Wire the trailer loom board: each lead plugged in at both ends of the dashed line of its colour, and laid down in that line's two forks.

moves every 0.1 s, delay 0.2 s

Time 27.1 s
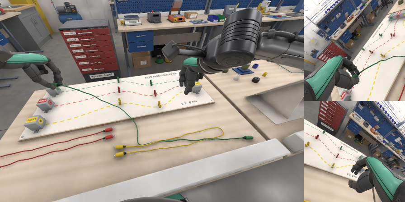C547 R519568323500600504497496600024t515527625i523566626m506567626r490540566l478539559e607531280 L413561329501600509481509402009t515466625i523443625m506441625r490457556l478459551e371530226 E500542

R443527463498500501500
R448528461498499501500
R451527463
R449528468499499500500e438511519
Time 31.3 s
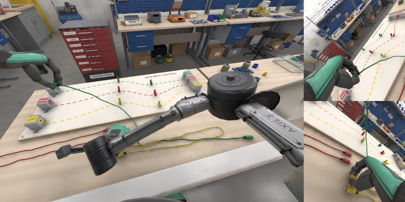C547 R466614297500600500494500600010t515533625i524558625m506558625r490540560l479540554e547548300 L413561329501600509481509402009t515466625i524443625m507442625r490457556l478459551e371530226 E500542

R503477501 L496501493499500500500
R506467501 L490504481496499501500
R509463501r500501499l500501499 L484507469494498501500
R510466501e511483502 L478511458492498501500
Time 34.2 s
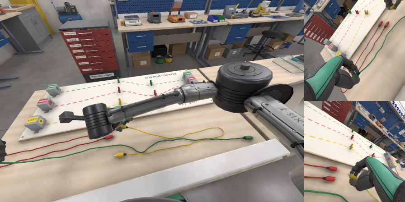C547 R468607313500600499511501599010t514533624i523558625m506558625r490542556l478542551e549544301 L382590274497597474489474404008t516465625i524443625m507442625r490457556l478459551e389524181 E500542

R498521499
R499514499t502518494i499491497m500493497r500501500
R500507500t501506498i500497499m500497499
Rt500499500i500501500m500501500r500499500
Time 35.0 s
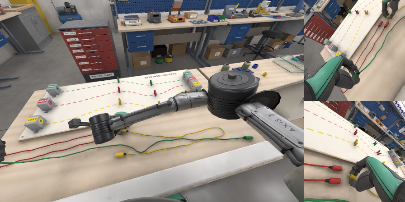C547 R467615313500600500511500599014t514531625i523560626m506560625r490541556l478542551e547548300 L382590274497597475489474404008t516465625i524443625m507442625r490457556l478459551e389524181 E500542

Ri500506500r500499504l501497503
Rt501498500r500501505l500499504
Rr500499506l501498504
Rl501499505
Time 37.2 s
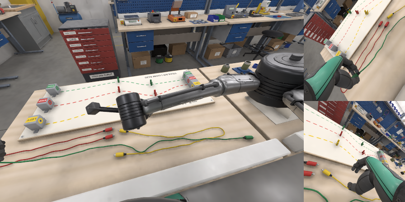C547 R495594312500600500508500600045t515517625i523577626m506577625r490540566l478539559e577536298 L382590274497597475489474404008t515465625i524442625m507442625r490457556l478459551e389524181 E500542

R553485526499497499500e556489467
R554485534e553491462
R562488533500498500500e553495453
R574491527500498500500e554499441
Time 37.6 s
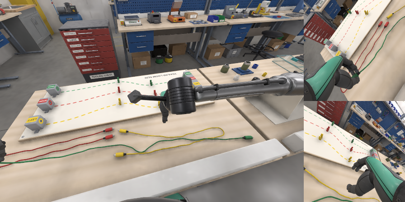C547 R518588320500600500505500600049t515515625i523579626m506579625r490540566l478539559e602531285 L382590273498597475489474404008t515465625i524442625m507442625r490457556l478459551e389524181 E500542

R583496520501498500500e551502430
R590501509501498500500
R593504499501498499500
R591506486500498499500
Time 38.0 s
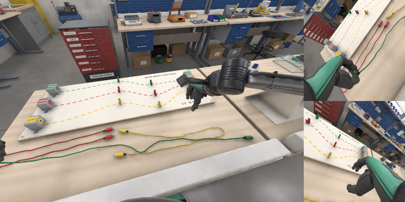C547 R550586329500600500501500600049t515515625i523579626m506579625r490540566l478539559e622532258 L382590273497597475489474404008t515465625i524442625m507442625r490457556l478459551e389524181 E500542

R585505477500498499500
R574506470500497500500e502505419
R563508466e493505429
R547514468500498499500e490505444
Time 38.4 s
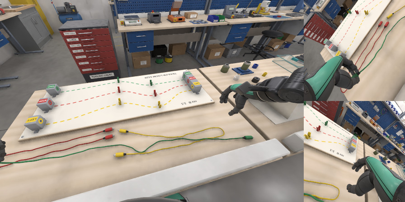C547 R584588321500600500498500600049t515515625i523579626m506579625r490540566l478539559e628535223 L382590273497597475489474404008t515465625i524442625m507442625r490457556l478459551e389524181 E500542

R532521473
R519528482
R513532489
R509526495
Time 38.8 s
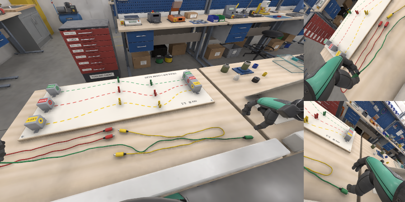C547 R599596309500600500496500600049t515515625i523579626m506579625r490540566l478539559e624535205 L382590273497597475489474404008t515465625i524442625m507442625r490457556l478459551e389524181 E500542

R506517499
R503508501
R501504500
Li499507498m499514493
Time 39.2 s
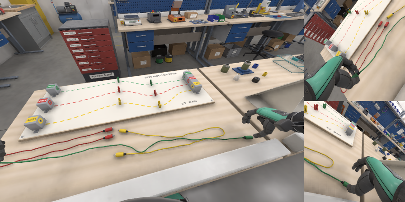C547 R602604308501600500496500600049t515515625i523579626m506579625r490540566l478539559e624535205 L382590273497597475489474404008t515465625i524442625m507442625r490457556l478459551e389524181 E500542

hold
hold
R499505499500500501500t500498500i500501500m500502500
R499512498
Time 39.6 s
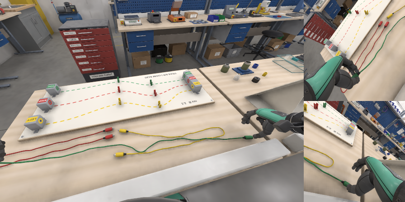C547 R602605308501600500496500600049t515515625i523579626m506579625r490540566l478539559e625535205 L382590273497597475489474404008t515465625i524443625m507442625r490457556l478459551e389524181 E500542

R499520498m500501500e501504504
R499523499501499500500
R499520500
R499513499
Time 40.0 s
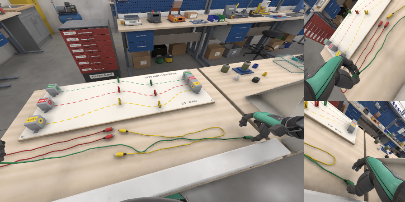C547 R602612307500600500495500600052t515513625i523580626m506580625r490540566l478539559e625535206 L382590273497597475489474404008t515465625i524443625m507442625r490457556l478459551e389524181 E500542

R500506499
hold
Rt500503500i500497500m500497500
Rt500509500i500491500m500492500
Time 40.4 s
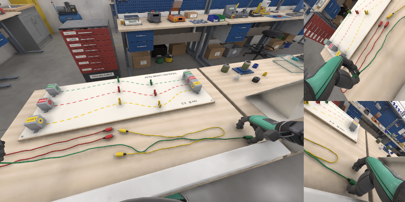C547 R601614307500600500495500600052t515514625i523580626m506580625r490540566l478539559e625535207 L382590273497597475489474404008t515465625i524443625m507442625r490457556l478459551e389524181 E500542

Rt500512500i500488500m500488500
Rt500512500i500494500m500489500
Rt500510500i500494500m500495500
Rt500506500m500497500
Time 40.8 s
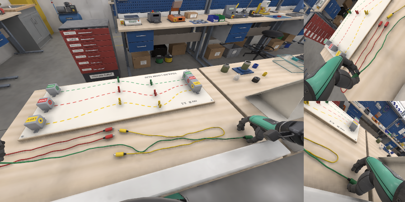C547 R601614307500600500495500600035t515520625i523569626m506569625r490540566l478539559e625535207 L382590273497597475489474404008t515465625i524443625m507442625r490457556l478459551e389524181 E500542

Rt501503499i500499499m499500500
Rt501508498i500496499m500496499
Rt501514496i500493498m500493498r500500497l501500497
R501502501t502521495i499490498m500490497
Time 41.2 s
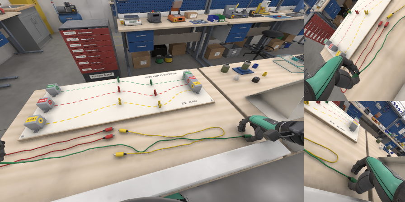C547 R601614307500600500495500600029t515523624i523567625m506567625r490540566l478539559e625535207 L382590273497597475489474404008t515465625i524443625m507442625r490457556l478459551e389524181 E500542

Rt502520494i499491498m500491497r500500497
Ri499493498m500492497r500500497l501501497
R500500500t501513496i499493498m500491497
Rt500513496i499492498m499491497r500500497
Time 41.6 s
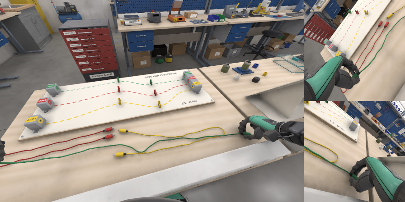C547 R602615307500600500495500600009t516536622i523559624m506561624r490540562l479539556e625535207 L382590273497597475489474404008t515465625i524443625m507442625r490457556l478459551e389524181 E500542

Rt500514495m499490497r500501497l500500498
Rt500516495i499492498l500500498
Ri499492497m500490496r500501498l500500498
hold
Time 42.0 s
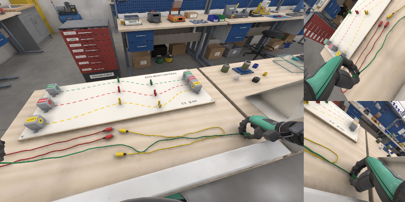C547 R601615307500600501495499600009t516535623i523558624m506559624r490541558l479540553e625535207 L382590273497597475489474404008t515465625i524443625m507442625r490457556l478459551e389524181 E500542

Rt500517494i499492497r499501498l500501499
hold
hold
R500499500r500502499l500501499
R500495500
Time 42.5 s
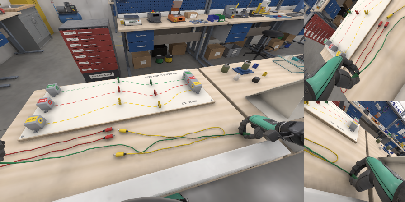C547 R602615307500600501495499600009t516535623i523558624m507559624r490541557l478541552e625535207 L382590273497597475489474404008t515465625i524443625m507442625r490457556l478459551e389524181 E500542

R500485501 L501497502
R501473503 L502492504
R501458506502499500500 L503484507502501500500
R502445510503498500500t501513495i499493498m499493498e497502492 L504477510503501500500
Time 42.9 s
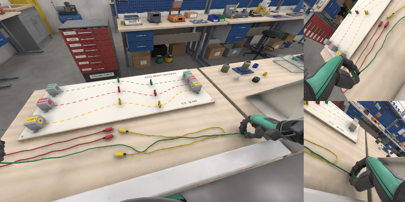C547 R602609308500600501495499600000t516541622i523555623m507556623r490543556l478542551e625535206 L382588274497597475489474404008t515465625i524443625m507442625r490457556l478459551e389524181 E500542

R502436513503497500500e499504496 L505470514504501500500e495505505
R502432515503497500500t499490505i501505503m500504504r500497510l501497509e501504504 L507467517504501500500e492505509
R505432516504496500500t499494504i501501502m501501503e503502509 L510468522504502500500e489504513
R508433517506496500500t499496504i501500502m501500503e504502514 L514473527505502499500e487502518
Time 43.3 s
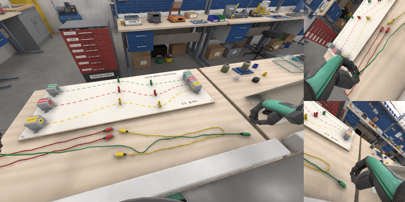C547 R602589312500600505492495600000t516545620i523553623m506552622r490543556l478542551e624536204 L384579279497598479488479403008t515465625i524443625m507442625r490457556l478459551e387526183 E500542

R508450514505497500500t500503501i500496500m500496501 L513483524504501499500e488502517
R504476507502498500500t500504500i500495500 L507493513
Rt501510497i499495499m499495498r500500499l500501499 L502499503501500500500
Rt502518493i498491497m499491495r500500497l500500497 L500500499
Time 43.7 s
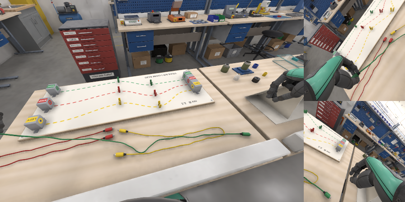C547 R605565318500599511487489599000t515541625i524553626m506552626r490540566l479539560e626536208 L389570288497599484486484402008t515465625i524443625m507442625r490457556l478459551e383526189 E500542

Rt502520492i497491496m499490495l501500497
Rt501510496i499495498m500494497r500500497l501501497
Rt500502499i499499499m500498499r500500497l501501497
Rt501501499i500499499m500499499
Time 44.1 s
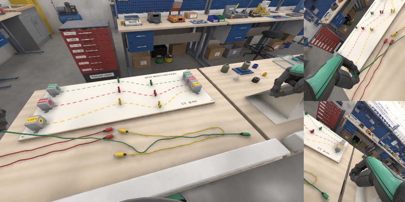C547 R605565318500599511487489599000t515545624i523551625m506550625r490540563l479539557e626536209 L389570288497599485486485402008t515465625i524443625m507442625r490457556l478459551e383526189 E500542

Ri500499500r500501498l500500498
Ri500499500l500501499
R500501499
R499506498499501500500t500498500i500503500m500503500r500500501l500500501
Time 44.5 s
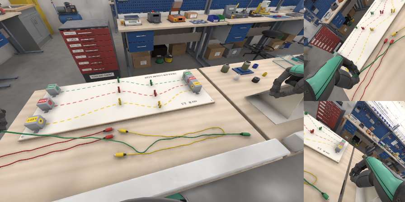C547 R605565318500599511487489599000t515543624i524552626m506551625r490541560l479540554e626536209 L389570288497599485486485402008t515465625i524443625m507442625r490457556l478459551e383526189 E500542

R498514497499502500500t500489501i501511501m500511501r500501503l501498503 Lt501478492
R497525494498504500500t500485500i500517501m500515500r500500504l501498503
R497534491497505500500t500487501i499512500l500499503
R496539489497506500500t500493500
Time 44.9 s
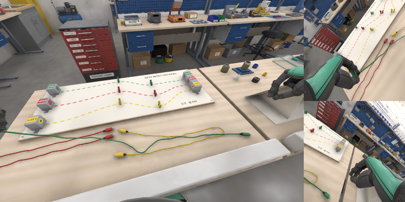C547 R604571317500600509490491599011t515535624i525561626m506560626r490541562l479539556e625536207 L389570288497599485486485402008t516465625i524443625m507442625r490457556l478459551e383526189 E500542

R495542489497506500500r500500502l500500502e498500491
R495543488497506500500e498500494
R495542489497506500500e499500498
R496541490496506500500r500499501l500500501
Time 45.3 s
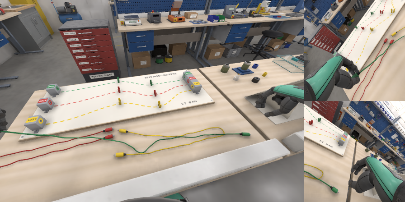C547 R603586313500600505497495600024t515528624i523566626m506566625r490541565l479539559e624536204 L389570289497599485486485402008t516465625i524443625m507442625r490457556l478459551e383526189 E500542

R497536492497505501500
R497527493498504501500
R497518494499503500500
R498508497
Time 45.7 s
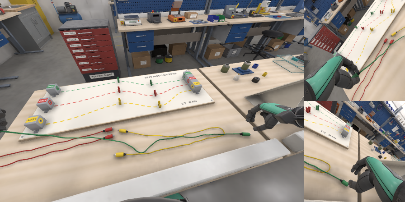C547 R601602308500600501506499600024t515528624i523567626m506566625r490540566l479539560e624535204 L389570288497599485486485402008t516465625i524443625m507442625r490457556l478459551e383526189 E500542

R499503499
R500501500
hold
hold
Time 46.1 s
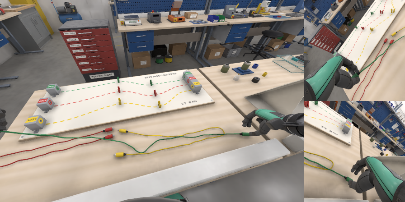C547 R600605307500600500507500600024t515528624i523567626m506566625r490540566l479539560e625535205 L389570288497599485486485402008t516465625i524443625m507442625r490457556l478459551e383526189 E500542

R500501499
R500505499
R500511500
R500519500499500500500
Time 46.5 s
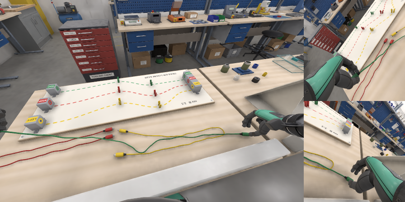C547 R600606307500600500507500600024t515528624i523567626m506566625r490540566l479539560e625535205 L389570288497599485486485402008t516465625i524443625m507442625r490457556l478459551e383526189 E500542

R500523500
R500520500
R500512500t500502500i500497500m500498500e501504504
R499506500t500505500i500494500m500495500
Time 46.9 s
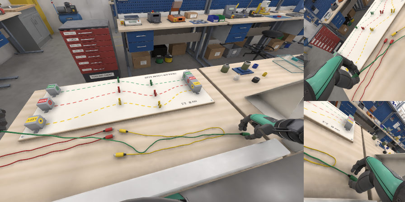C547 R601614307500600499507501600024t515528624i523567626m506566625r490540566l479539560e626535208 L389570288497599485486485402008t516465625i524443625m507442625r490457556l478459551e383526189 E500542

R500502500
Rt500505500i500494500m500495500
Rt500506500i500494500m500495500
Rt500506500i500494500m500495500
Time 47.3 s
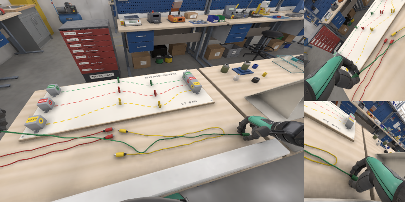C546 R600615307500600499507501600016t515530625i523561626m506561625r490540566l479539560e626536209 L389570288497599485486485402008t516465625i524443625m507442625r490457556l478459551e383526189 E500542

Rt500507500i500494500m500495500
Rt500502499i500494499m500500499
R501503500t501511497i499496498m500496498r500500499l500500499
Rt502520493i498493496m500492496r500500497l501500498
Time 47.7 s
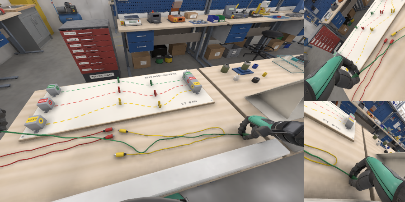C547 R600615307500600499507501600011t515531625i524554626m506559626r490540566l479539560e626536209 L389570288497599485486485402008t516465625i524443625m507442625r490457556l478459551e383526189 E500542

Rt503527490i498491496m499488495l501500497
Rm499489495r500500497
Ri498490496r500500497l501500497
Rr500500497
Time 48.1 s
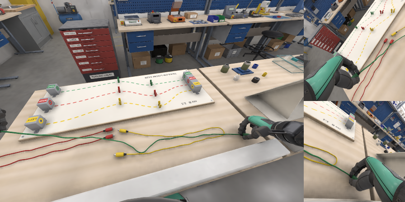C547 R600615307500600499507501600008t515533625i524554625m506558625r490540563l479539557e626536209 L389570288497599485486485402008t516465625i524443625m507442625r490457556l478459551e383526189 E500542

R501501500r500500497l501500498
R501498500r500500497l500500498
R501490501 L501499501
R500479502501499500500 L501497500
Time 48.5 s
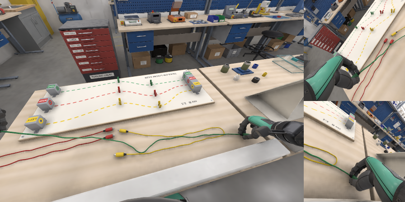C547 R600615307500600499507501600008t515533625i523554625m506558625r491540560l480539554e626536209 L389570288497599485486485402008t516465625i524443625m507442625r490457556l478459551e383526189 E500542

R500464505502498500500r499501498l500501498 L501495500501500500500
R501450509502498500500e498500490 L502492500502501500500
R501439511503498500500 L503489500503501500500
R500433512503497500500 L504487500503501500500
